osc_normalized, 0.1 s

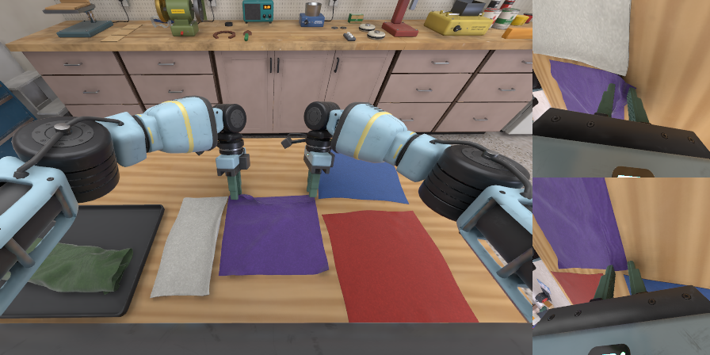R 534 -133 885, -45 5 -89, 89 1 -45, 23. L 528 87 883, -44 -4 -90, 88 -19 -43, 23. Base. Head 0 49. Camera 168 0 1357, 66 0 -75, 0 -100 0

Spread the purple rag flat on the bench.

[0.027, -0.005, -0.002, 0.000, -0.058, -0.002, 0.57, 0.032, 0.003, 0.005, -0.001, -0.058, 0.001, 0.58, 0.000, 0.000, 0.000, 0.000, 0.000]
